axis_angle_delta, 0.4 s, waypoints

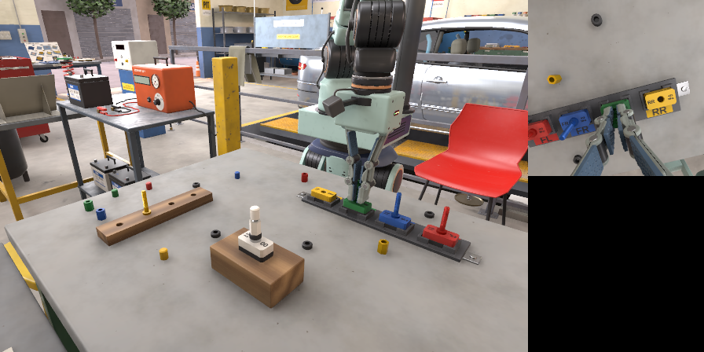R 394 264 933, 0 0 -100, 0 -100 0, 6. Base. Camera 917 512 1201, -67 -63 -39, -68 73 -1

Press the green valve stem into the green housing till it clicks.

position: 0.0 0.0 -0.4; rotation: -0.05 0.24 -0.97 0.5; gripper: 0.0
base: 0.0 0.0 0.0
